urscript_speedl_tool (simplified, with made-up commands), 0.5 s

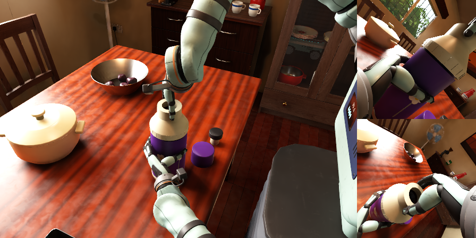R -8 416 566, 0 100 0, -19 0 98, 59, tips 12 3 105, 19 74 106, 3 74 106. L -7 546 555, 42 -3 91, 91 0 -42, 81, tips 13 11 102, 18 -98 98, 4 -99 101. Base. Camera 674, 2 63 78, 100 -4 0

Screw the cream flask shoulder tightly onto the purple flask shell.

right: speedl(in_tool([-0.001, 0.001, 0.000, 0.00, 0.00, 0.01]), a=5)
right: rq_move(27)
right: set_thumb([-0.001, -0.032, 0.000])
right: set_index([0.001, 0.027, 0.000])
right: set_middle([0.000, 0.025, 0.000])
left: speedl(in_tool([0.000, 0.000, 0.001, 0.00, 0.00, 0.00]), a=5)
left: rq_move(0)
left: set_thumb([0.000, 0.000, 0.000])
left: set_index([0.000, 0.000, 0.000])
left: set_middle([0.000, 0.000, 0.000])
set_base([0.000, 0.000, 0.000])
